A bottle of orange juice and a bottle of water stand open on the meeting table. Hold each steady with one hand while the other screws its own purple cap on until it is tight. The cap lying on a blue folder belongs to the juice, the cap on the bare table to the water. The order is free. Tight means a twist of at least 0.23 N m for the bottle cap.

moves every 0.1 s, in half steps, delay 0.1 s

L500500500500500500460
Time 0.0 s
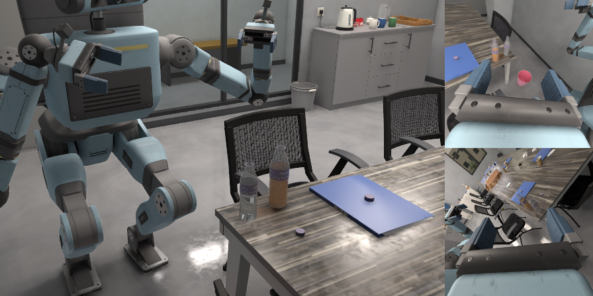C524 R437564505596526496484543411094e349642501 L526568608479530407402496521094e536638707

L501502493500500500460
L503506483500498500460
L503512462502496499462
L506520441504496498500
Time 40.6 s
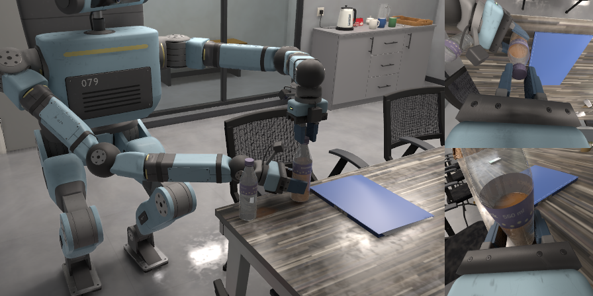C524 R558651531597523496496500400056e414639543 L556617530501600500593499536026e556585630

hold
L500500500
R498500501500500500500 L500500500
R494498501 L500492500
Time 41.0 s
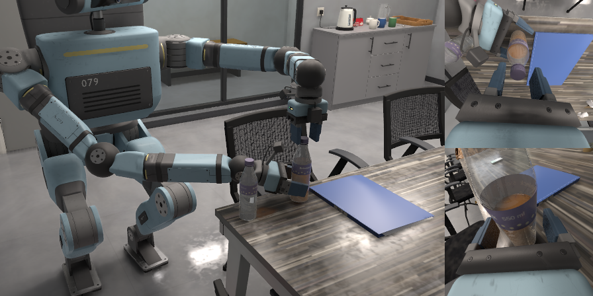C524 R558651531597523498498500400082e414638541 L556618530500600500594500534046e556585630

R487496502 L500478500
R473494500 L497460504
R461490502 L493444508
R446486500 L480436526
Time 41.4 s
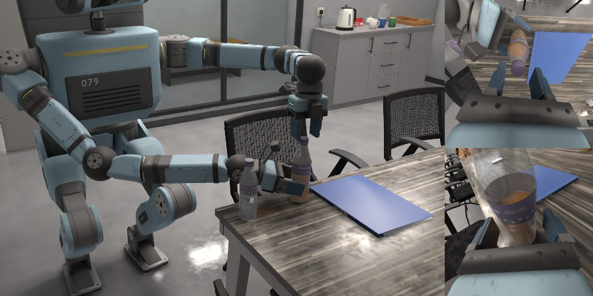C524 R555650531597523498498500400082e410642541 L556613531500600500594500534046e556583630

R437482500 L466440544500500500514
R433482500 L462458553
R434482502 L464476549
R445484501 L473488536
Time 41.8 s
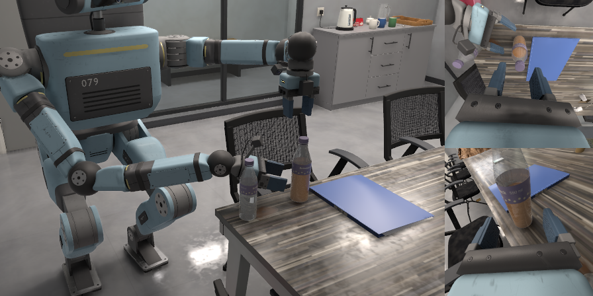C524 R542646532597523498498500400082e399653539 L550601539501600499594500534046e558579636

R456488502 L484494522
R471492501e475512490 L492498511
R484496499e484504490
R494498501
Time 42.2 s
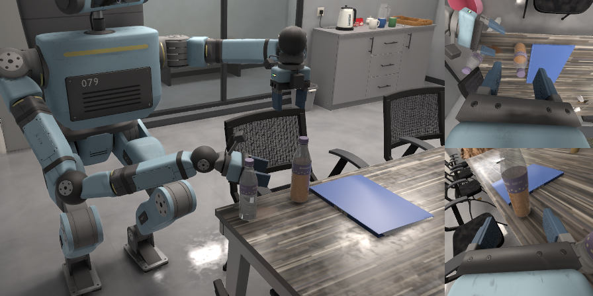C524 R531643532597523498498500400082e390659537 L545599544500600500594500534060e559579640

hold
hold
R500500500
hold
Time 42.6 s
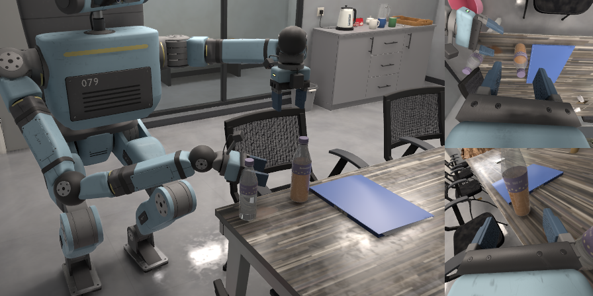C524 R531643532597523498498500400082e389659537 L545599544500600500594500534060e559579640

hold
hold
hold
hold
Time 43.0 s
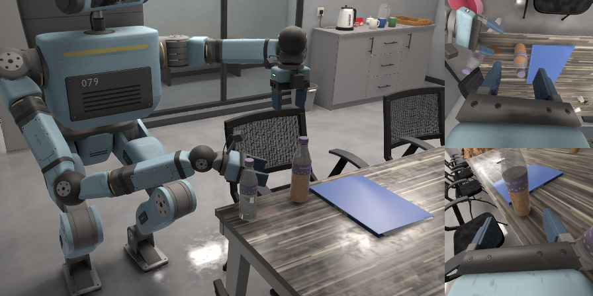C524 R531643532597523498498500400082e389659537 L545599544500600500594500534060e559579640

hold
hold
hold
hold
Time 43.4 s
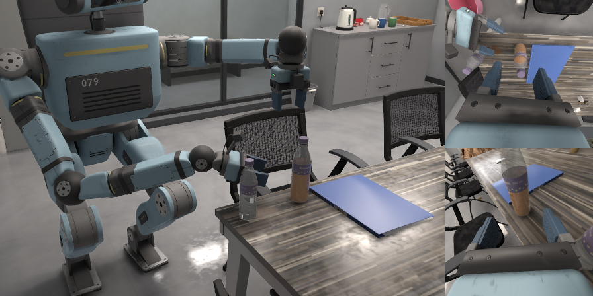C524 R531643532597523498498500400082e389659537 L545599544500600500594500534060e559579640

done
